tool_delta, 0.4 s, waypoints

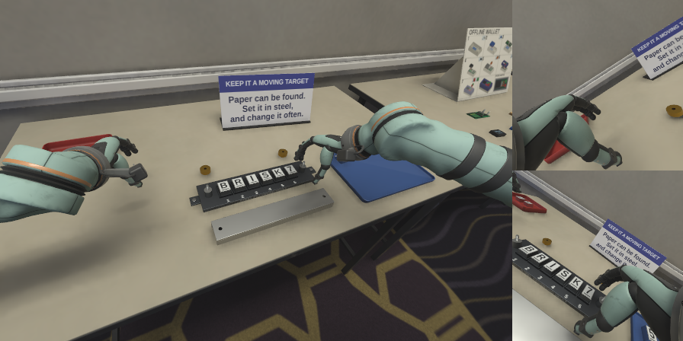R 145 341 361, -26 96 -5, -36 -5 93, 63, tips 13 2 105, 20 77 105, 5 77 105. L -227 322 318, 13 91 40, 42 31 -85, 65, tips 13 0 105, 20 -78 106, 5 -78 106. Base. Head -14 27. Camera 1218, 5 70 71, 100 -7 0

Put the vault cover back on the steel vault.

R488451504506519499503t500498500i500501500m500502500 L570574505487506498500t500500500i500500500m500500500 B500500500 E501500
